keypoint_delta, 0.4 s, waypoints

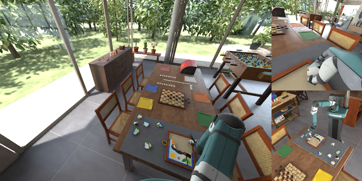R 515 912 432, -17 87 47, 97 8 21, 34, tips 15 13 124, 16 78 126, 6 45 63. Base. Camera 1744, 0 61 80, 100 0 0

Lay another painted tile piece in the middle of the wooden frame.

R422500490497500487465501489t500511499i501488499m500500500
